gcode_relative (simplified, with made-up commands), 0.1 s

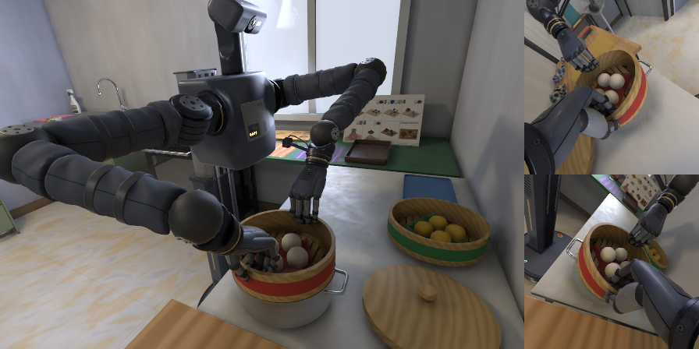R 336 -372 138, 0 0 -100, 2 100 0, 2, tips 16 39 122, 21 56 124, 4 57 124, -12 59 122, -27 62 110. L 343 -143 138, 0 0 -100, 2 100 0, 5, tips 15 -35 124, 21 -54 124, 5 -55 123, -12 -57 122, -27 -61 110. Base. Camera 609 -677 521, -54 75 -39, 83 55 -8

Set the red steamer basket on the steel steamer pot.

T1 G91 G1 X0.0 Y0.0 Z0.0 A0.0 B0.0 C0.0 S5.2
T1 M100 (thumb) -0.1 -1.6 0.0
T1 M100 (index) 0.5 1.2 -0.1
T1 M100 (middle) 0.0 1.1 -0.3
T1 M100 (ring) 0.0 1.0 0.2
T1 M100 (little) -0.9 1.0 0.0
T2 G91 G1 X0.4 Y0.0 Z0.6 A-0.1 B0.2 C0.3 S4.9
T2 M100 (middle) 0.0 -1.0 0.0
T2 M100 (ring) 0.0 -1.1 0.0
